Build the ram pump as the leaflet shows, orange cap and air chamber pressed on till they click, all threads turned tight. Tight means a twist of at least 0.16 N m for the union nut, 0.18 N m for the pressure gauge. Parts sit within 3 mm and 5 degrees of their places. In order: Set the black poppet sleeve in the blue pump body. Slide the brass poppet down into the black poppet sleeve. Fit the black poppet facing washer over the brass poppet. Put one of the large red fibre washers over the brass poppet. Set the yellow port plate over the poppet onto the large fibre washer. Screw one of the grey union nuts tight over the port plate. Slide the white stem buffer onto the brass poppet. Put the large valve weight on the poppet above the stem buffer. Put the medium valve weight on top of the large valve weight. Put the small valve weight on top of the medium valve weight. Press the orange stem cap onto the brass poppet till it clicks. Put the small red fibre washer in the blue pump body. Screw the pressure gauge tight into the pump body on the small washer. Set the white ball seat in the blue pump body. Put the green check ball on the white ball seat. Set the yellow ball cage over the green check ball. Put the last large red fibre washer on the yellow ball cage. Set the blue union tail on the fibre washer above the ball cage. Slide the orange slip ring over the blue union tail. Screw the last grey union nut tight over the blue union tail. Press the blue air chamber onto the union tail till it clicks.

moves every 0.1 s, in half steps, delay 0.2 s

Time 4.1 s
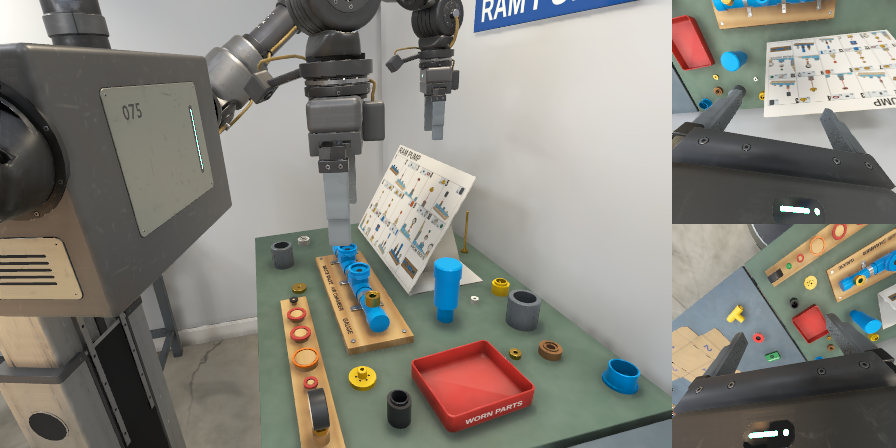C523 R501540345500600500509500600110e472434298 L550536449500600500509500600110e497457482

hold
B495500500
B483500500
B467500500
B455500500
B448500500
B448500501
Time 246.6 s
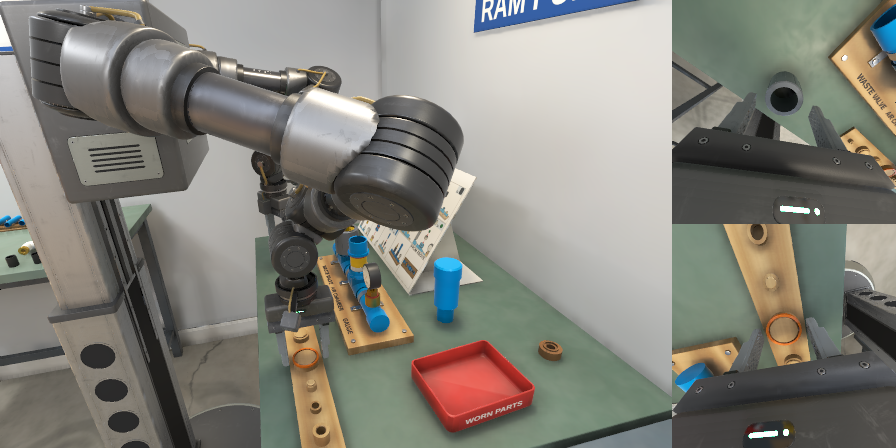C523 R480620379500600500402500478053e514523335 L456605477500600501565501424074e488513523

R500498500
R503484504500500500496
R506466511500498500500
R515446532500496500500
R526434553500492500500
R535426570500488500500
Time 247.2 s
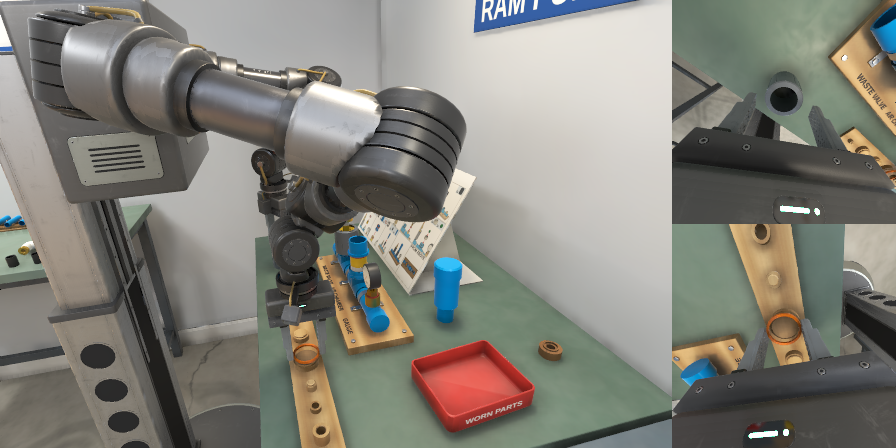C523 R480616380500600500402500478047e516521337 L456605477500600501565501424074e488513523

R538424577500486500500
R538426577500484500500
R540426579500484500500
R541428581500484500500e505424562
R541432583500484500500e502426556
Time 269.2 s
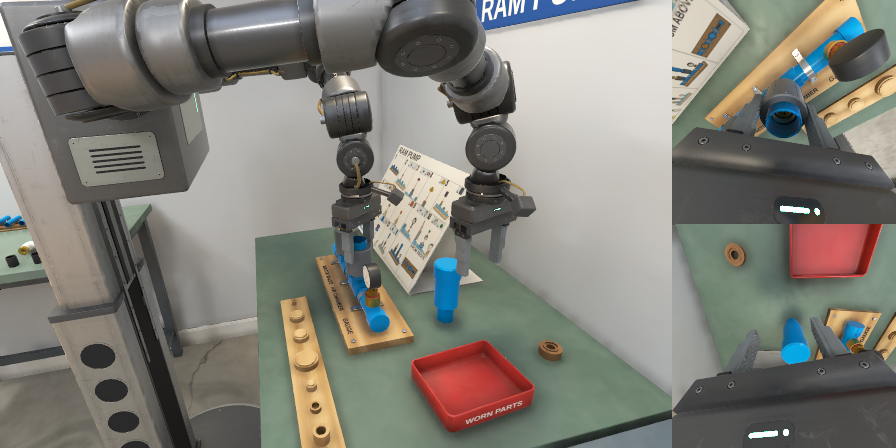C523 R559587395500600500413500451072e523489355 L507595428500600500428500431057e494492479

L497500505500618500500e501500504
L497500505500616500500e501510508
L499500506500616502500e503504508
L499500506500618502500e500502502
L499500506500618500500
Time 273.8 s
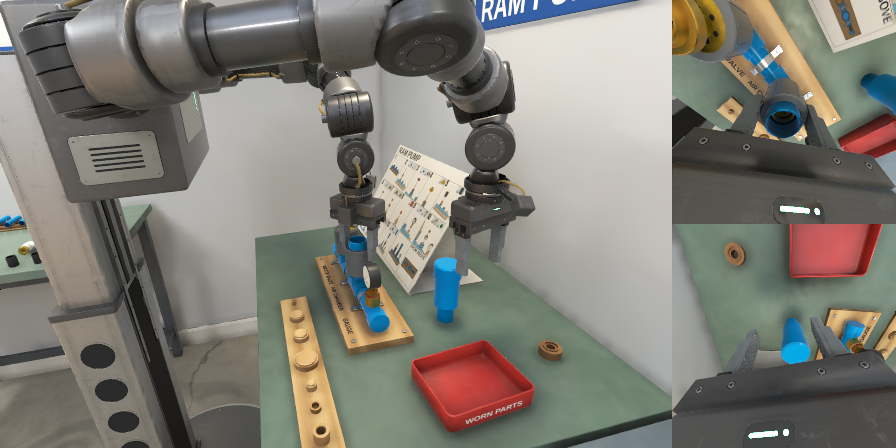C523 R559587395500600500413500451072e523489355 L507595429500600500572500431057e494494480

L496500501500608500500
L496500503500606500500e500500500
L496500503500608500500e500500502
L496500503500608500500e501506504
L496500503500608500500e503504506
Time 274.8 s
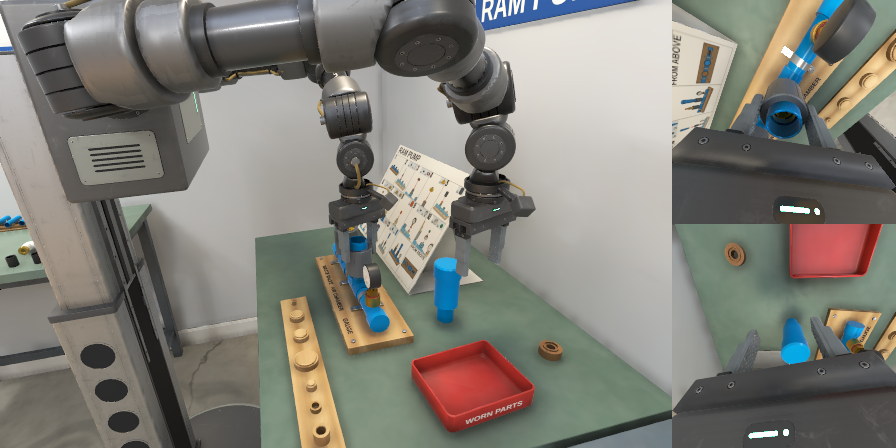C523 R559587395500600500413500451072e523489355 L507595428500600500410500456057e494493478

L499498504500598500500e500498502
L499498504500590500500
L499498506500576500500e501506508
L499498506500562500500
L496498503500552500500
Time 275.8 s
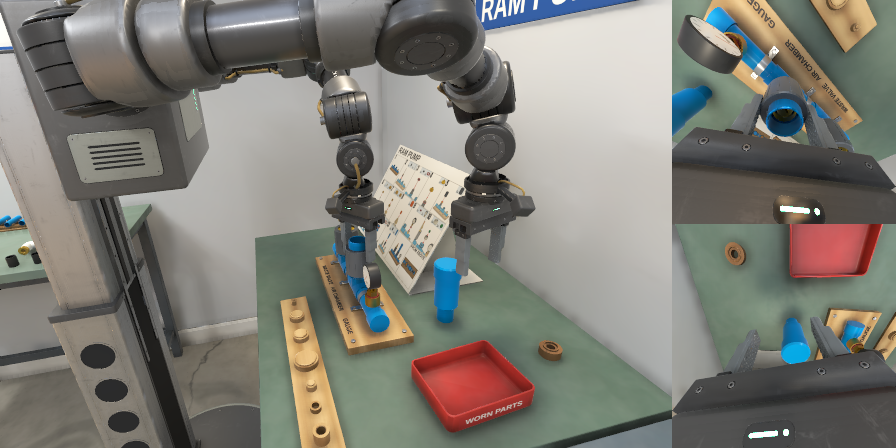C523 R559587395500600500413500451072e523488355 L507596429500600500432500574057e494491478

hold
hold
L498498500500500500500
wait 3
L498500500
hold
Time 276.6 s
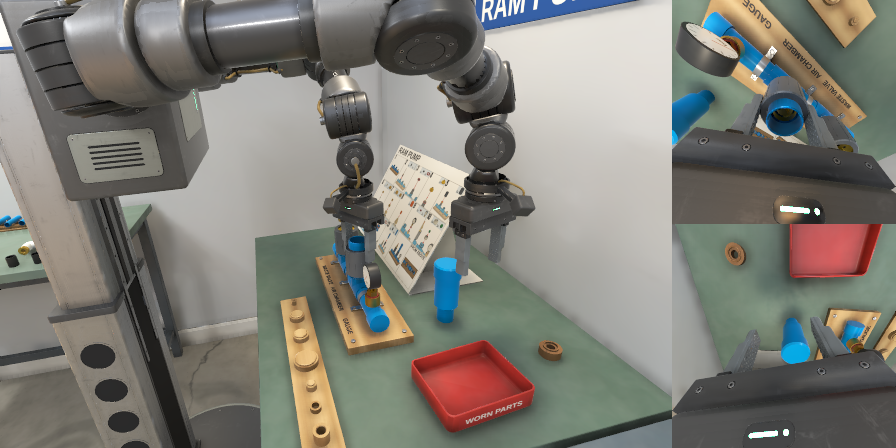C523 R559587395500600500413500451072e523488355 L507595429500600500436500576057e494491478

hold
hold
L498500500500500500514
hold
hold
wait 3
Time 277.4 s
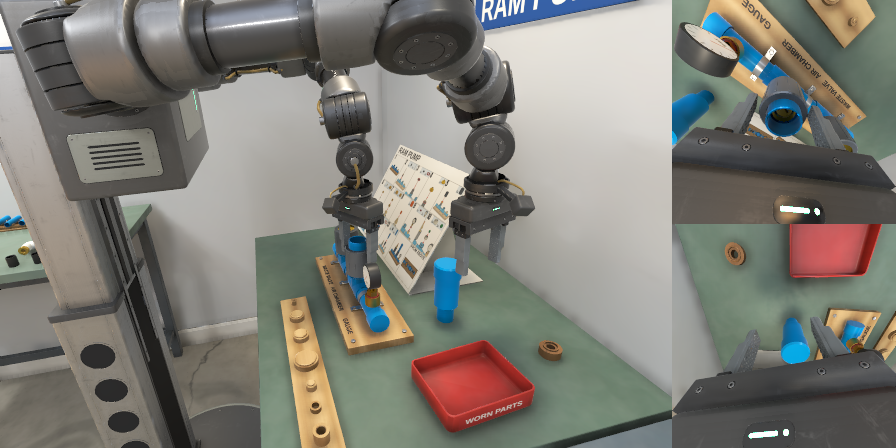C523 R559587395500600500413500451072e523488355 L507596429500600500436500576071e494491478

L500494500
L498478500500504500500
R497498505 L498460500
R486494516 L496444501
R475488532 L491436505
R462488554 L468440519500498500500
R455496563 L445452535500496500500
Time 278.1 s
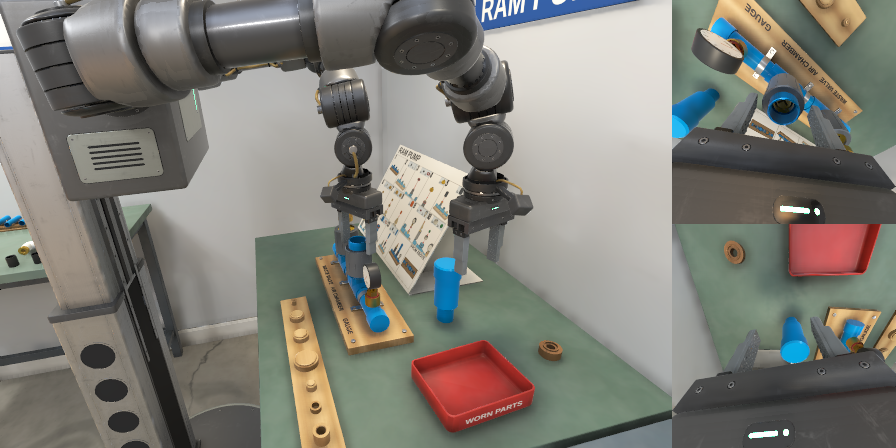C523 R558586397500600500413500451072e523488355 L507589429500600500437500578071e494485479

R463510552 L430466555500494502500
R479516532 L426478572500492502500
R492512511 L433488581500490502500
R498506502 L445496589500490500500
L458502599500490500500
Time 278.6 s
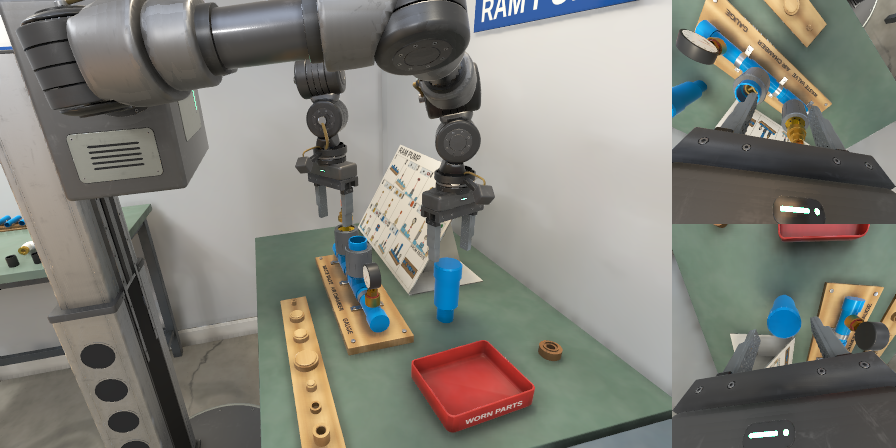C523 R550587409500600500413500451072e523489361 L493577439500600500434500575071e493476492

L472510605500490502500
L488516609500490502500e479506598
L504522605500490502500
L516530595502492500500
L520536580502494500500
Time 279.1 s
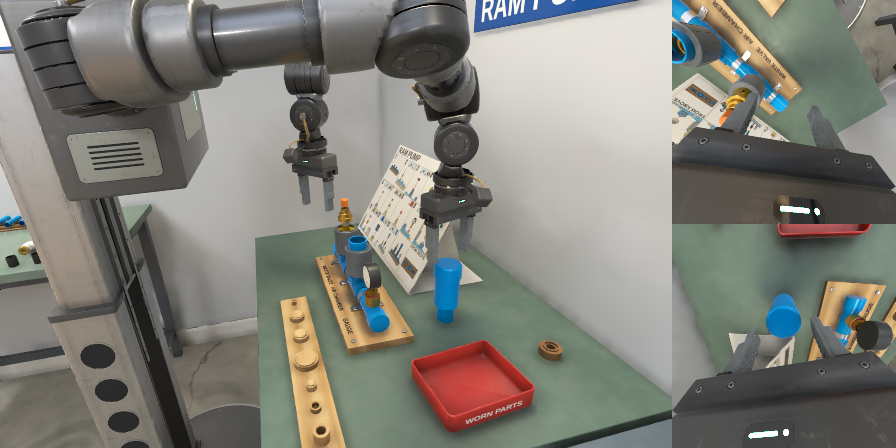C523 R550587409500600500413500451072e523490362 L484578465500600499427500569071e490476516

L518536552500496500500
L510530527
L505518507
L502506500502500500500
hold
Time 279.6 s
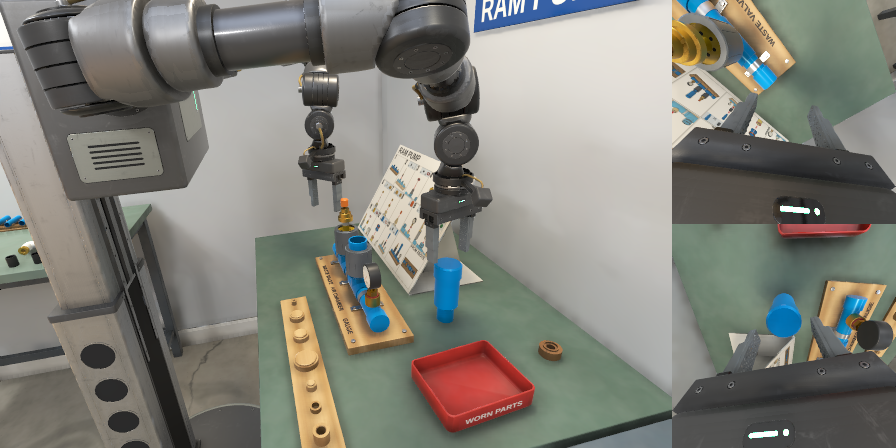C523 R550588409500600500413500451072e523490362 L488586482500600499424500565071e485482533

L500498500
hold
hold
R500518500
R500540498
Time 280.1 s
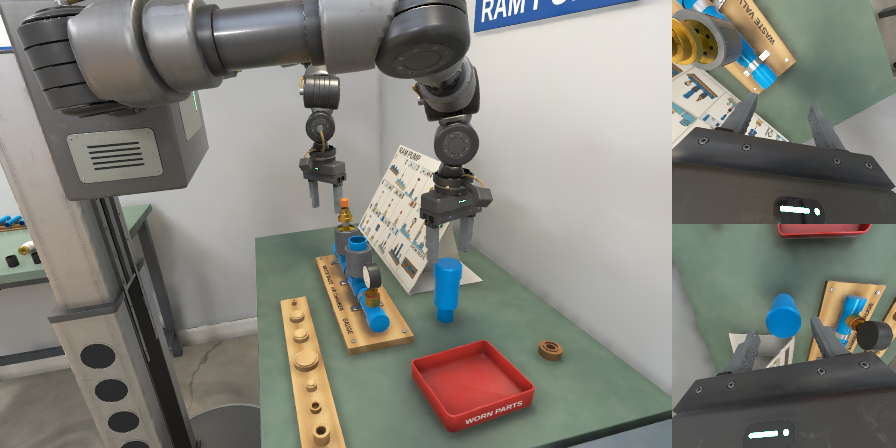C523 R550588409500600500413500451072e523490362 L488587482500600500424500565071e485483532

R500564498
R502574500
R500578500e498550516
R500572500e496546515
R500556500e496538511
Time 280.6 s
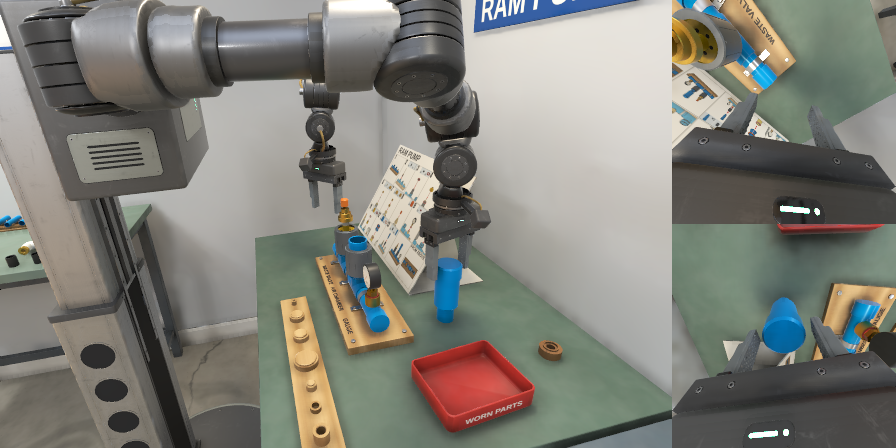C523 R550599409500600500413500451072e524498364 L489587482500600500424500565071e485483532

R500542500e498532512
R500522502e497512507
Re498504500
hold
R500498498500500500466
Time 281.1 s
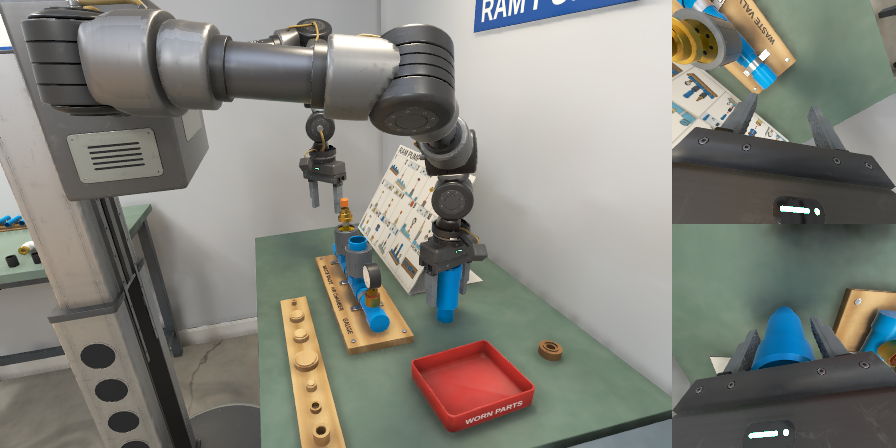C523 R550612409500600500413500451072e523507367 L489587482500600500424500565071e485483532

hold
R500500500
hold
R498498500
R496484501
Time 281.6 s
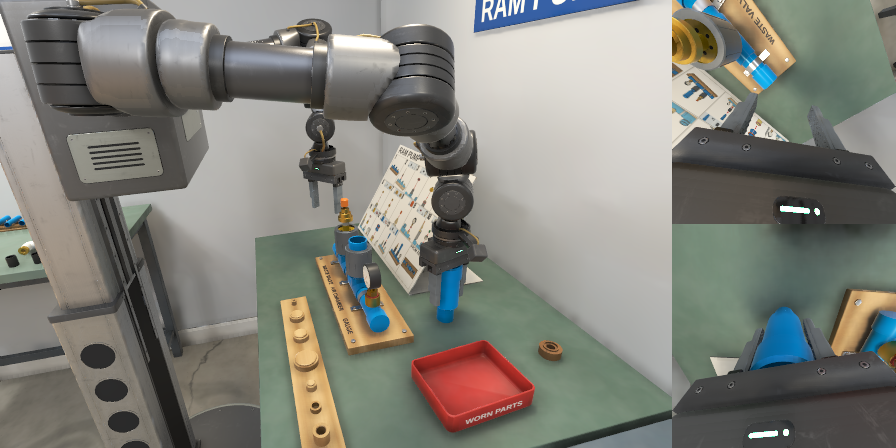C523 R550612409500600500413500451052e523507367 L488587482500600500424500565071e485483532

R490464503
R474440512
R453424521500498500500
R441416525
R435416528500496500500e500440498 Le500498500
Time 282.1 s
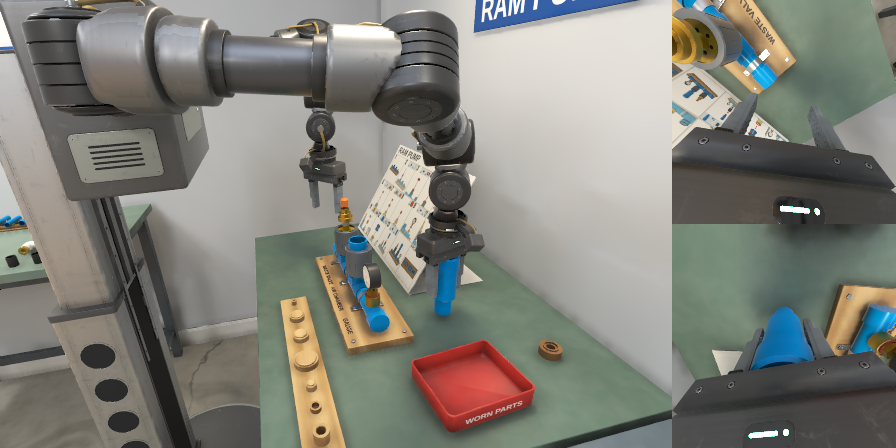C523 R547606410500600500413500451052e523502365 L489587482500600500424500565071e485483532

R434416530e498440502
R432416531500496502500e496440513
R430418531
R428420531498496502500
R426422533
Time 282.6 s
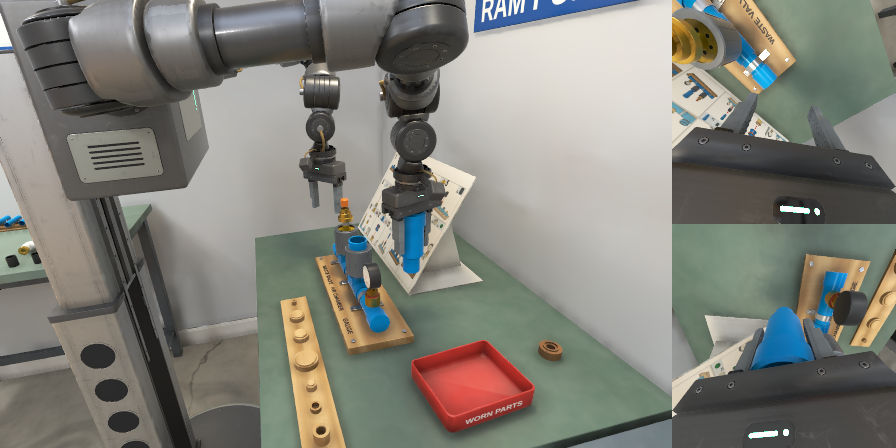C523 R532584417501600500414501449052e523487364 L489587482500600500424500565071e486483532

R425426536500496500500e483426537
R428440533e482430539
R435456528e484452539
R455482521
R473504510
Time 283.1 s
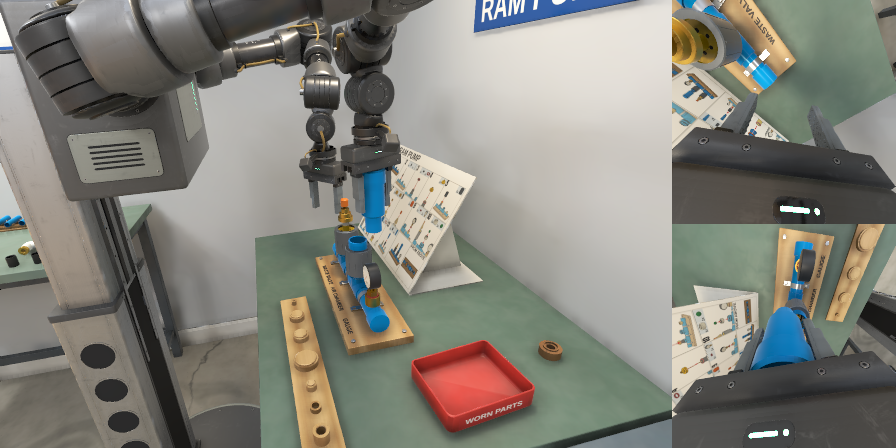C523 R513566426501600500416501446052e520471371 L489587482500600500424500565071e486483532

R490510503
hold
R500500500
hold
hold
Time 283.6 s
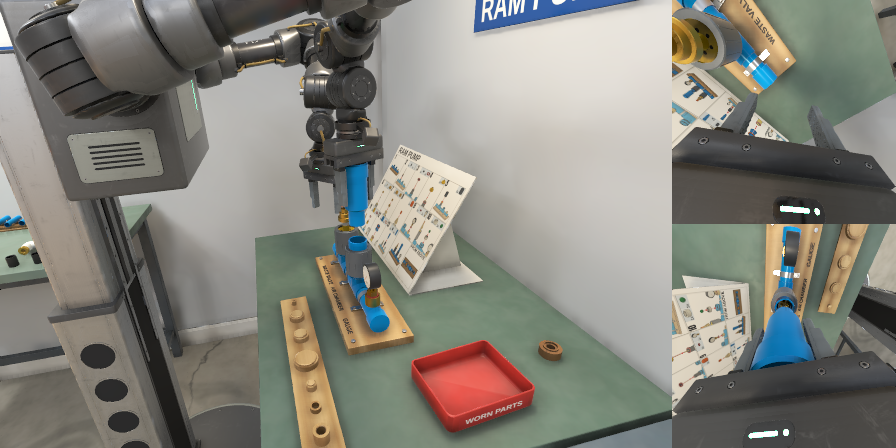C523 R507564429500600500416500446052e520470375 L489587482500600500424500565071e485483532

R500520500
R500538500
R500540500
R500528500500498500500
R500522500
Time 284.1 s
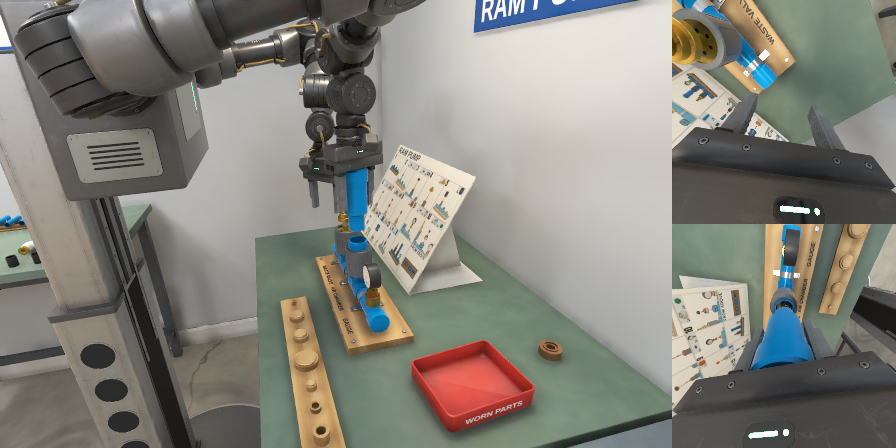C523 R507568429500600500416500446052e520473375 L488587482500600500424500565071e485483532

R500520500500500500500
R500526498
R500534498
R500532500
R500522502
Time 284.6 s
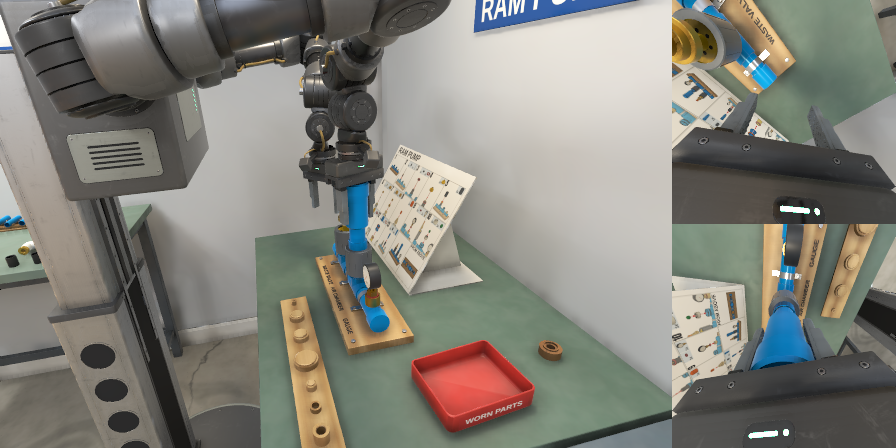C523 R507575429500600500416500446052e521478376 L488587482500600500424500565071e485483532

R498520500
R498526500
R500526500
hold
hold
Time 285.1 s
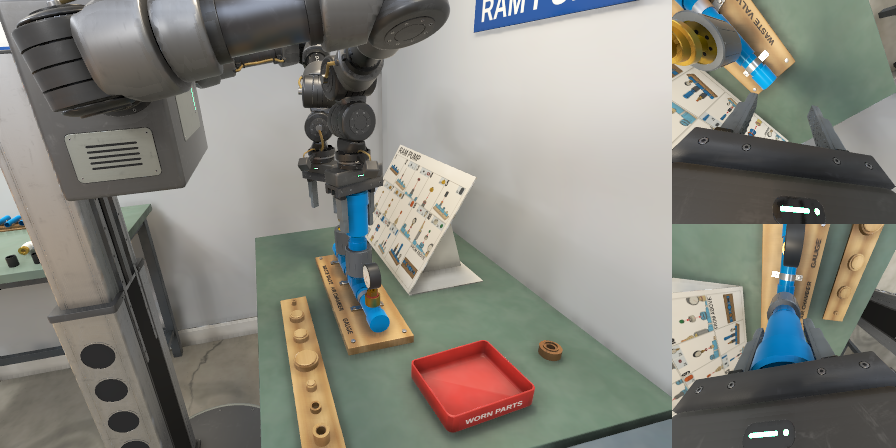C523 R507579429501600500416501446052e522482377 L488587482500600500424500565071e486483532

hold
R500512500
R500502500500500502514e498494502
R500500500
hold
hold
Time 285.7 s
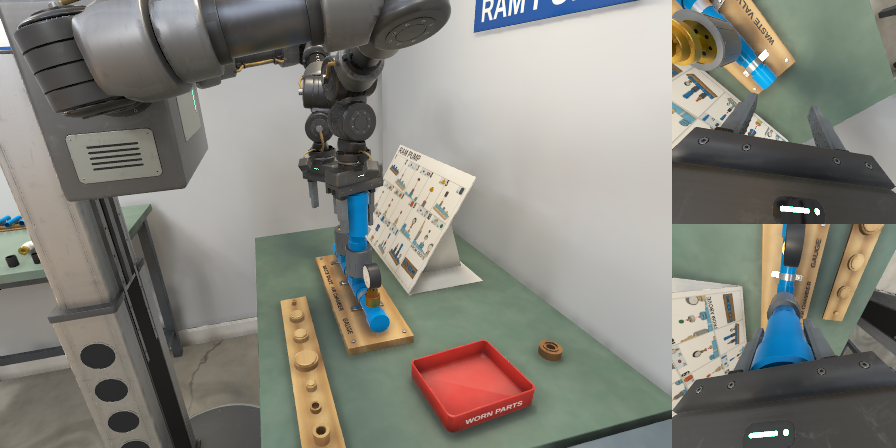C523 R507579429500600500416500445052e522481377 L488587482500600500424500565071e485483532

R498494498
R500480500
R502460500
R500436500
R498418500
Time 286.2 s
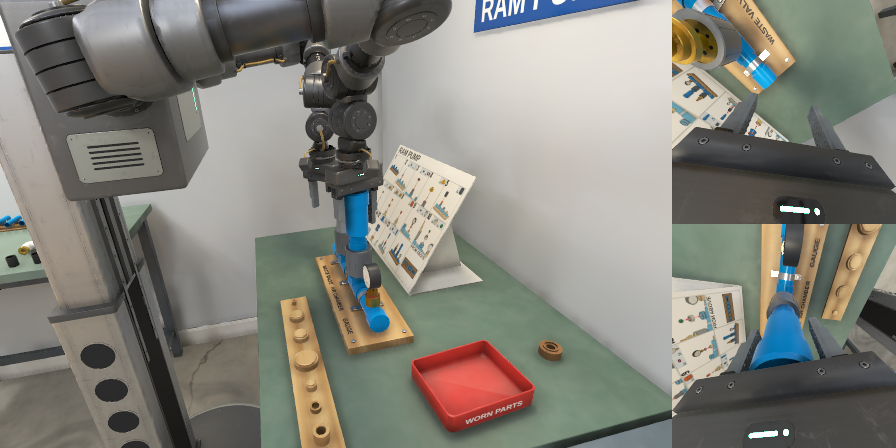C523 R507577429500600500416500445066e522480377 L488587482500600500424500565071e485483532

R498418500
R499426496500500500503
R505442479
R511458456e490462449
R519470426
